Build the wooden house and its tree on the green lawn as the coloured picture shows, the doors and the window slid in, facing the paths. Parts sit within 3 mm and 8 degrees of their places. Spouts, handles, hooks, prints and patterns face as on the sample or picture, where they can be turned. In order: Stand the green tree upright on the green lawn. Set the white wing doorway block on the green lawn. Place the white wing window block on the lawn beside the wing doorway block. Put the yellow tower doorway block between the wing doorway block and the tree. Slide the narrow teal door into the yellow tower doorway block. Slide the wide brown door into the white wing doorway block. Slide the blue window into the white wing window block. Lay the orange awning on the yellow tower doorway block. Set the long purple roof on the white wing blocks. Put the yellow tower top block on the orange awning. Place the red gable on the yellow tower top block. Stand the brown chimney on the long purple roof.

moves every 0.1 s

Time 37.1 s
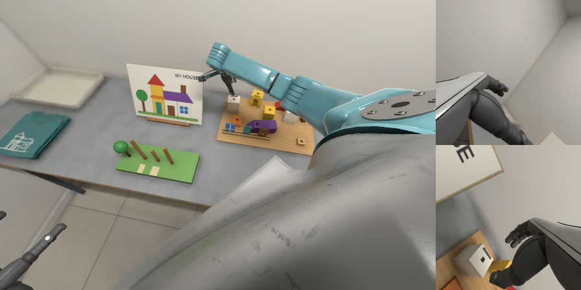C558 R516623403535594497507500600062t515508624i521585625m504585625e556576334 L404591261515501599596525485096t515512623i521394624m504394625e449592146 E462558

R506538505499505501500
R502530502
R500520500
hold
hold
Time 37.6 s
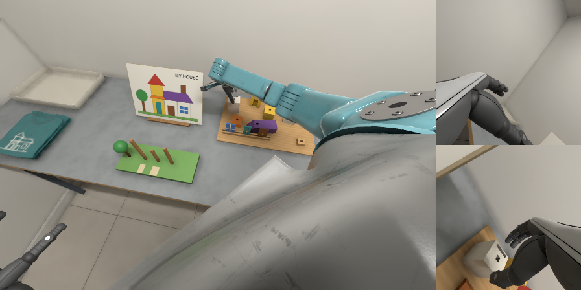C558 R517634404534594496510501599062t515508624i521585625m504585625e552580332 L404591261515501599596525485096t515512623i521394624m504394625e448592146 E462558

hold
hold
R500509501501500501500
R501517501
R502519500
R503516500
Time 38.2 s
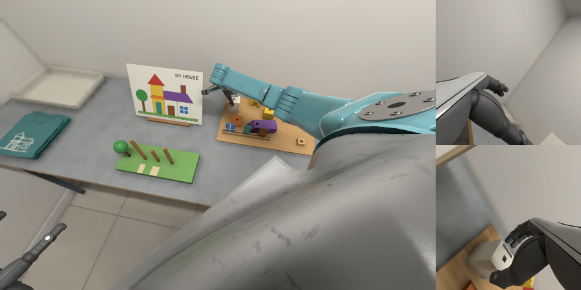C558 R517640404534594497510500599062t515508624i521585625m504585625e551581331 L404591261515501599596525485096t515512623i521394624m504394625e448592146 E462558

R502509500
hold
hold
Rt500502500i500497500m500497500
Rt500505500i500495500m500495500
Ri500495500m500495500
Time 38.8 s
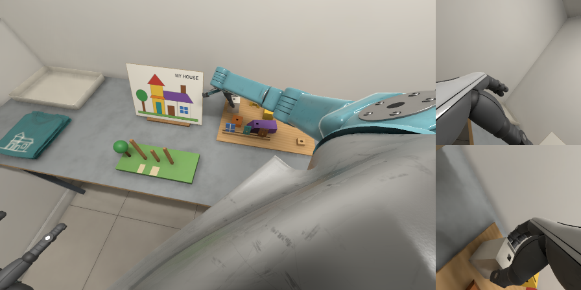C558 R518642404534594497510500600058t515510625i521583625m504583625e551582330 L404591261515501599596525485096t515512623i521394624m504394625e449592146 E462558

Rt500504500i500495500m500495500
Rt500504500i500495500m500495500
Rt500504500i500495500m500495500
Rt500504500i500495500m500495500
Ri500498500m500499500
Rt501512498i500493499m500497499
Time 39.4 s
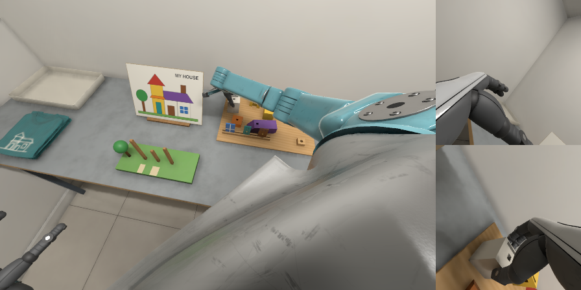C558 R518642404534594497510500600047t515514625i521576625m504576625e551582330 L404591261515501599596525485096t515512623i521394624m504394625e448592146 E462558

Rt501522496i500488498m500494498
Rt502524495i500486497m500493498
Rt501525495i499483497m500490498
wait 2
Rt502525495
R500498500
R500485500500499500500
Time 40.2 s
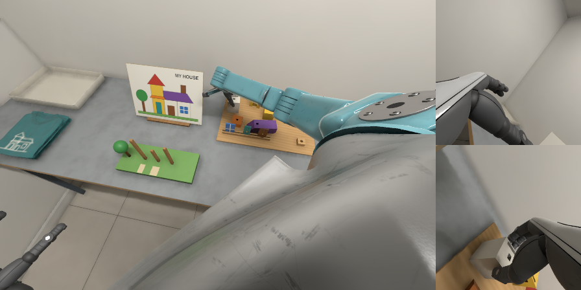C558 R518641404534594497510500600044t515516624i521575626m504575625e551582330 L404591261515501599596525485096t515512623i521394624m504394625e448592146 E462558

R500469500500496500500
R500456500500488500500e526485507
R500450498500480500500e534480507
R498451494500474500500
R496456488500471500500
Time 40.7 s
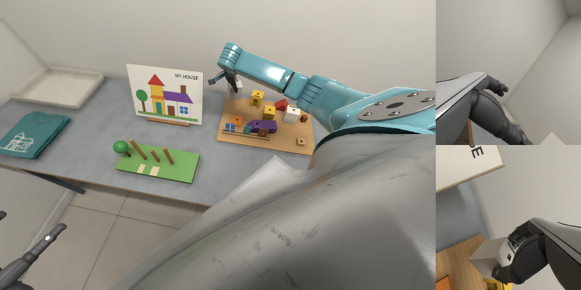C558 R517618403533594508478499598044t515516624i521575626m504575625e565574333 L404591261515501599596525485096t515512623i521394624m504394625e448592146 E462558

R491464478500469500500
R487472470499469500500
R484481464499469500500
R482489461499469500500
R481495460499469500500
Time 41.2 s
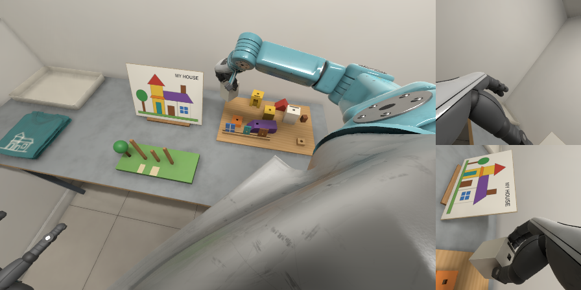C558 R510607388525594523433499574044t515516624i521575626m504575625e581565331 L404591261515501599596525485096t515512623i521394624m504394625e448592146 E462558

R480498460500469500500
R479499461500469500500
R477499462499470500500
R473498465499470500500
R470497469499469501500
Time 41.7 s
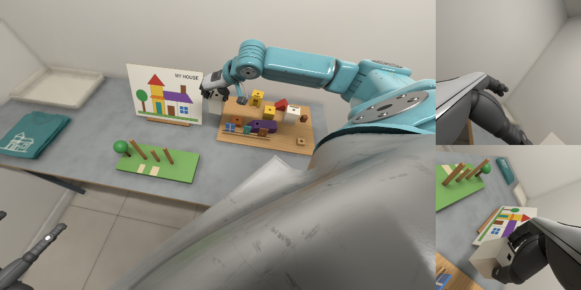C558 R496606367507594534402500521044t515516624i521575626m504575625e586562329 L404591261515501599596525485096t515512623i521394624m504394625e448592146 E462558

R468496472499469501500
R466496475499469500500
R463495479500469500500
R461494483500470500500t501525495
R461494486500470500500
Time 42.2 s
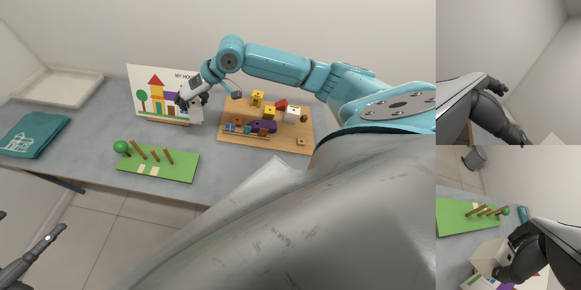C558 R476603355488594532406500466044t515516624i521575626m504575625e574566334 L404591261515501599596525485096t515512623i521394624m504394625e448592146 E462558

R460494487500469500500
R460496486500469501500
R461498484500470501500
R463501481500470500500
R465504478501470500500
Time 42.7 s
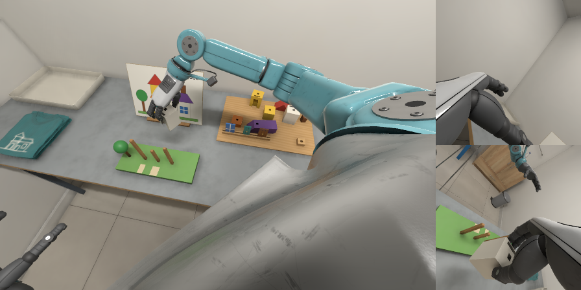C558 R455603346473594520439499421044t515516624i521575626m504575625e549569338 L404591261515501599596525485096t515512623i521394624m504394625e449592146 E462558

R469510474501469500500
R472514471500470500500
R474516469500475500500
R477518469501482500500
R484519477501489500500
